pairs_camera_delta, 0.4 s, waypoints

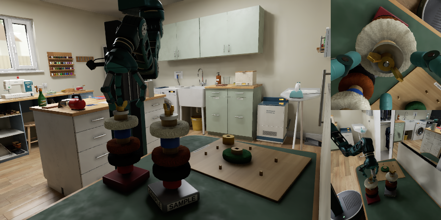R -127 -21 646, 5 98 18, 56 -18 81, 73, tips 0 -45 152, 38 22 152, -39 22 153. Base. Camera 352, -5 -98 -18

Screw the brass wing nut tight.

position x=+0 y=+5 z=+1 rotation rx=+0.0 ry=+0.9 rz=+0.2 grip=-17 thumb thumb_x=+0 thumb_y=+10 thumb_z=-10 index index_x=-9 index_y=-5 index_z=-13 middle middle_x=+9 middle_y=-5 middle_z=-13
